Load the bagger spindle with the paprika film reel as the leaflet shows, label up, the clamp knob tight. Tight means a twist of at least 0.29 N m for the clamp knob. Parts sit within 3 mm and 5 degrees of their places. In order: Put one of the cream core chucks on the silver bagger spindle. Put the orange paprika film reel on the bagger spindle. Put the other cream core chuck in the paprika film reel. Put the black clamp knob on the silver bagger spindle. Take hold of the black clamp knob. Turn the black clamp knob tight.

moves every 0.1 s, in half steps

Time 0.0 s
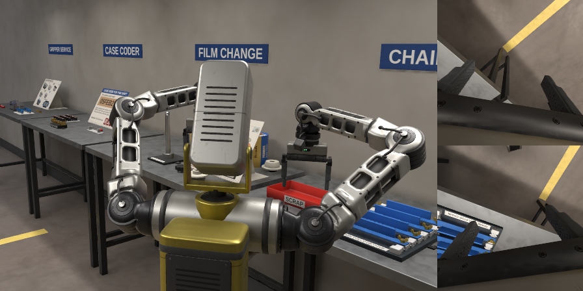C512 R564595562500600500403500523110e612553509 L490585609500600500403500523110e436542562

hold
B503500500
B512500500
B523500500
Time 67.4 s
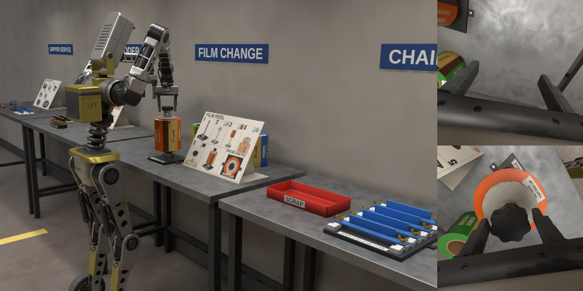C512 R435577828500600501404500472070e434482767 L402566887500600499431500572097e331511902

R500502498498402500500e579542482
R502500500500394500500e586554479
R502502500502394500500e581562484
R500502500500394500500
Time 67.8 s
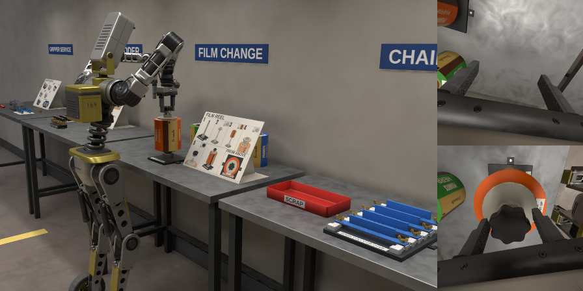C512 R435577828500600500451500413070e451493763 L402566887500600499431500572097e331511902

R500500500500394500500
R500500502500392500500
R500500500500392500500
R500500500500392500500
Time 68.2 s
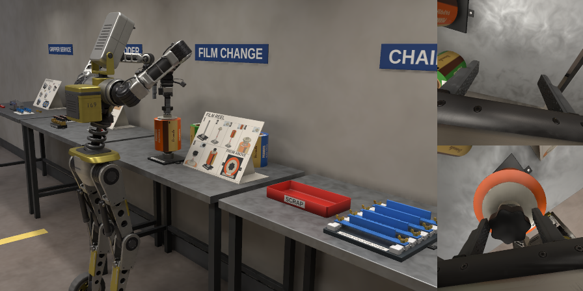C512 R435577828500600500530500405070e459501763 L402566887500600499431500572097e331511902

R498500500500392500500
R500500500500394500500e518526500
R500500500500394500500
R500500500500392500500
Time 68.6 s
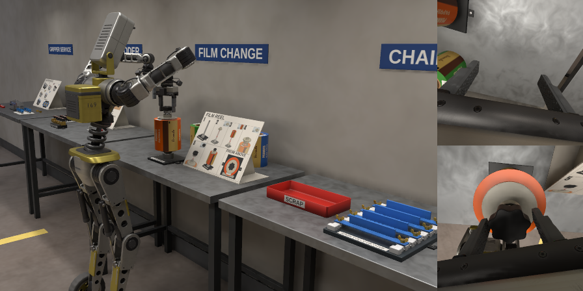C512 R435577828500600500590500456070e463508763 L402566887500600499431500572097e331511902

R500502500500392500500e514524501
R500502500500392500500
R500500500500392500500
R500500500500392502500
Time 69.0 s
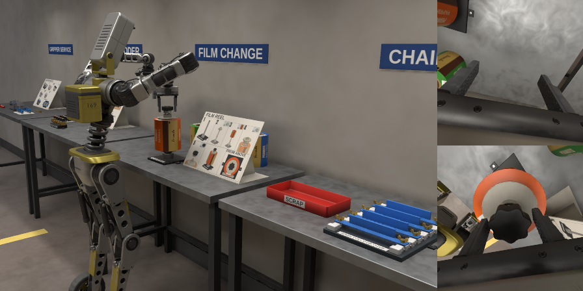C512 R435577828501600500593499536070e466514763 L402566887500600499431500572097e331512902

R500500500500392500500e510520503
R500500500500392500500
R498500500500392500500
R500500500500392500500e506518503
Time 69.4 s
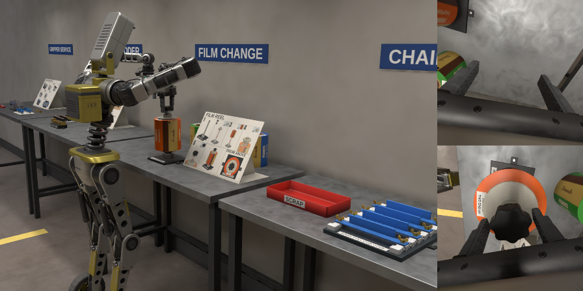C512 R435577828500600500538500593070e469519764 L402566887500600499431500572097e331511902

R500500500500392500500
R500500500500394500500
R500500500500394500500
R500500500500392500500e504516504
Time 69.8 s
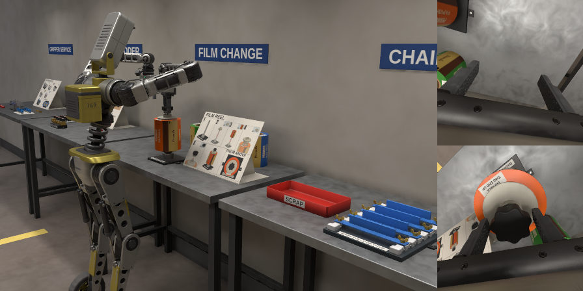C512 R435577828500600500459500591070e471523765 L402566887500600499431500572097e331511902

R500500500500392500500e502506502
R500500500500404500500
R500500500500422500500e502506502
R500502500500452500500
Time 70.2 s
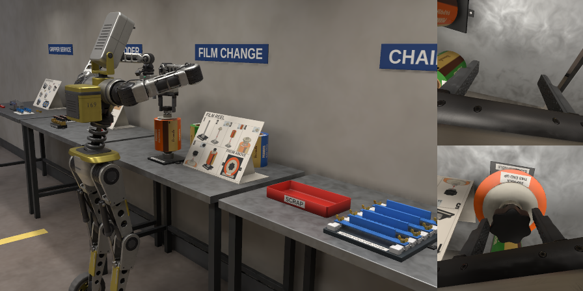C512 R435577828500600500409500542070e471525765 L402566887500600499431500572097e331511902

hold
hold
R500500500500500500460
R500500500500500500460
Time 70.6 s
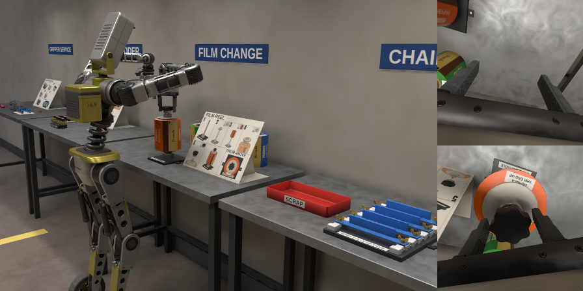C512 R435577828500600500406500535070e471525765 L402566887500600499431500572097e331511902

R500500500500500500460
R502500500500500500490
R502500500500502500490
R502500500500524500490
R500500500500552500500
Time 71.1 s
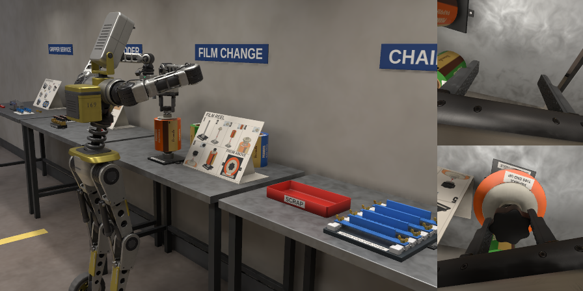C512 R435578828500600500409499541056e471525765 L402566887500600499431500572097e331511902

R500500500500578500500e494482497
R502500502500598500500
R502500502498606500500
R502500502498606500500e492478499
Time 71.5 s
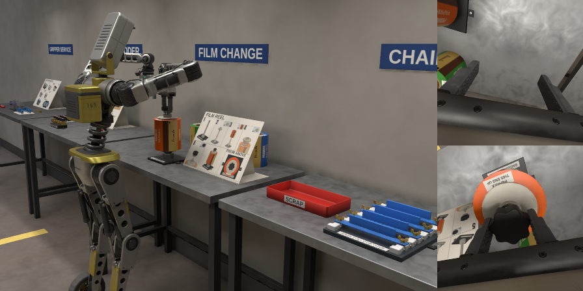C512 R435578828500600501455499589056e470522765 L402566887500600499431500572097e331511902

R502500502498606500500
R502500502498608500500
R502500502498608500500
R502500500498606500500e488474499
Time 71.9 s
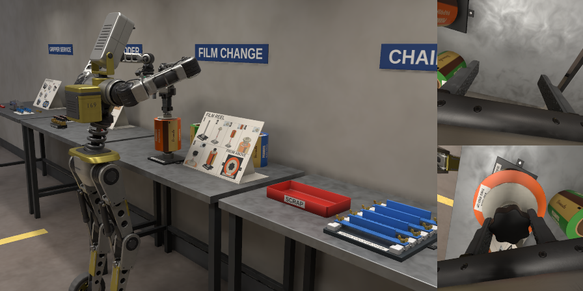C512 R435578828500600500533499595056e468517764 L402566887500600499431500572097e331512902

R502500500498606500500
R502500500500606500500
R502500500500606500500e488476499
R500500500500606502500
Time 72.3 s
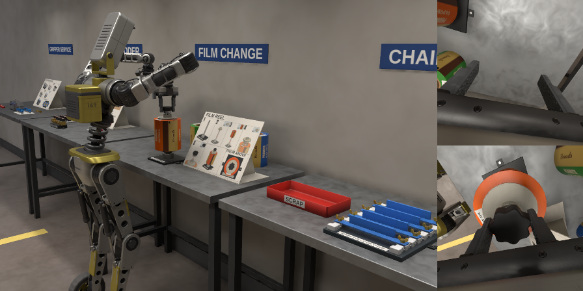C512 R435578828501600500591499543056e466512764 L402566887500600499431500572097e331511902

R500500500500608502500
R500500498500608502500e482472498
R500500498500606502500
R500500498500606502500
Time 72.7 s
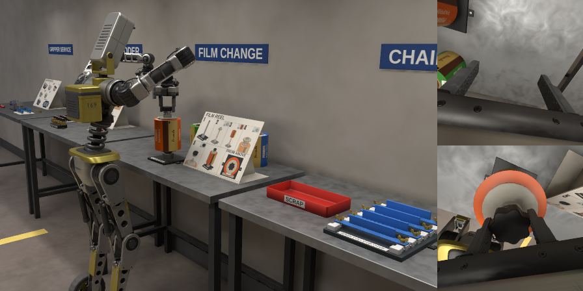C512 R435578828500600500593499464056e462506764 L402567887500600499431500572097e331511902

R498500498500606500500
R498500500500606500500e478470500
R498500500500606500500
R498500500500606500500
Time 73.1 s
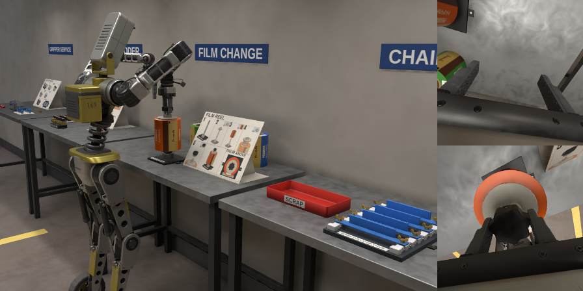C512 R435578828500600499539499408056e458500764 L402566887500600499431500572097e331511902

R498500500500606500500e470466501
R498500500500606500500
R498500500500606500500e482482502
R498500502500606500500
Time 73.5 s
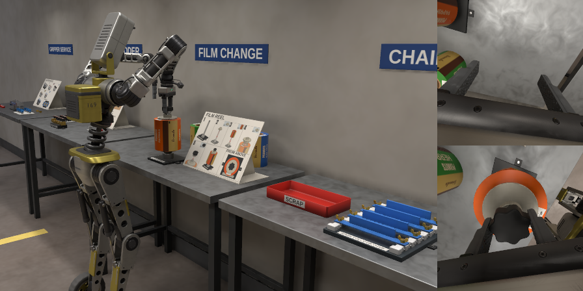C512 R435578828500600500461499408056e452494764 L402566887500600499431500572097e331511902

R498500502500606500500
R498500502500604500500
R498500502500594500500
R496500502500576500500e428454519
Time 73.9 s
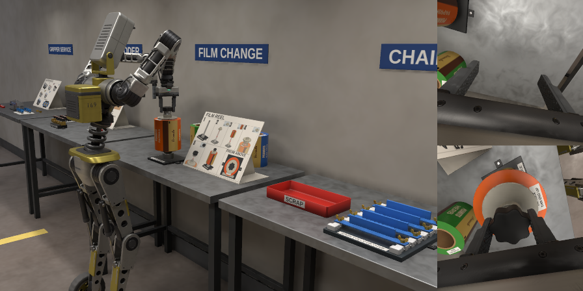C512 R435578828500600500408500461056e445489765 L402566887500600499431500572097e331511902

R498500502500546500500e428458519
R498500504500518500500
hold
hold
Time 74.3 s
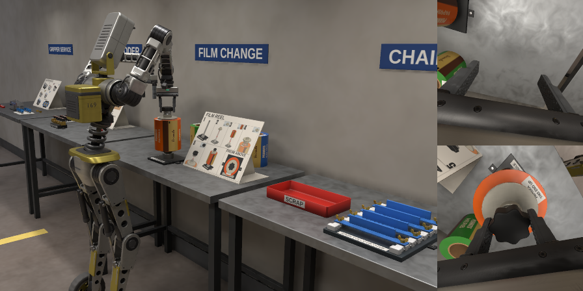C512 R435578828499600500402500482056e436483768 L402566887500600499431500572097e331511902

R498500504500500500514
hold
R500500502
hold
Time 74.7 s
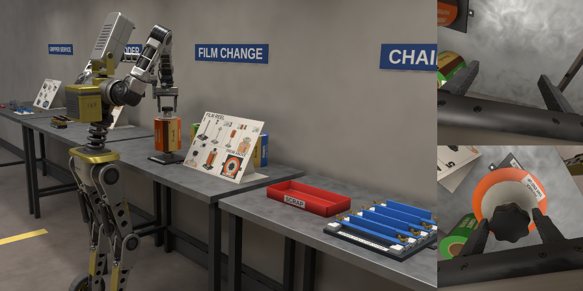C512 R435578828500600500402500482070e436483768 L402566887500600499431500572097e331511902

R500500498500496500500
R500500500500474500500
R500500500500446500500
R500500500500422500500
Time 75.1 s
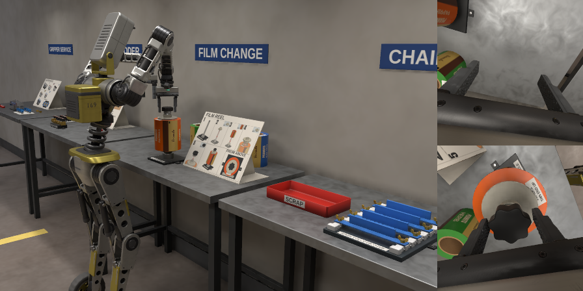C512 R435578828500600500407500462070e439485767 L402566887500600499431500572097e331511902

R500500498500402500500e557536486
R500500500500394500500e565546485
R502500500500394500500
R500500500500394500500
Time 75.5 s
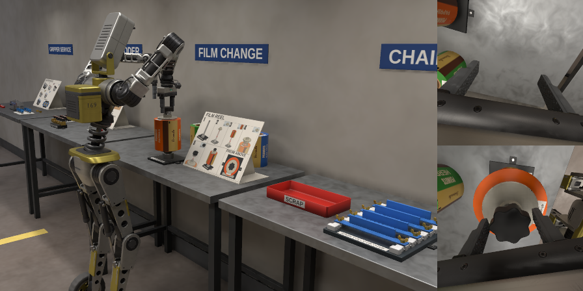C512 R435578828500600500460500409070e451493764 L402567887500600499431500572097e331512902

R498500500500392500500
R500500500500392500500
R502502500500392500500
R500502500500392500500e524528498
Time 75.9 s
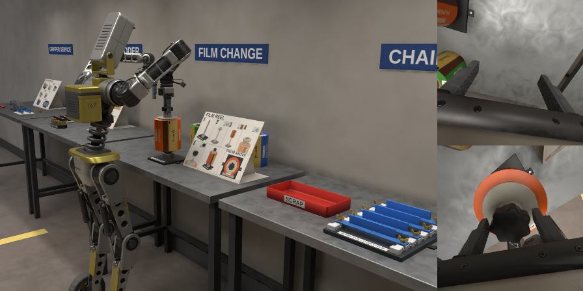C512 R435578828500600499539500408070e458501764 L402566887500600499431500572097e331512902

R498500500500392500500
R498500500500394500500
R500500500500394502500e520526498
R502500500500392502500
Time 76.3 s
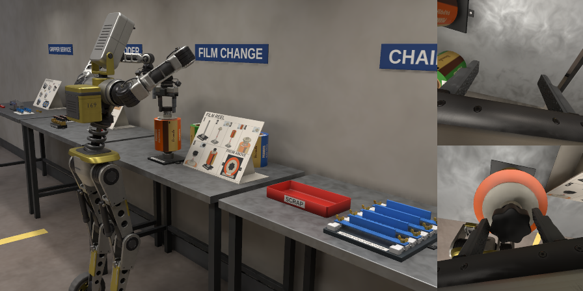C512 R435578828500600499594500465070e462507764 L402566887500600499431500572097e331512902

R500500500500392500500
R500500500502392500500
R500500500500392500500e512520501
R500500500500392500500
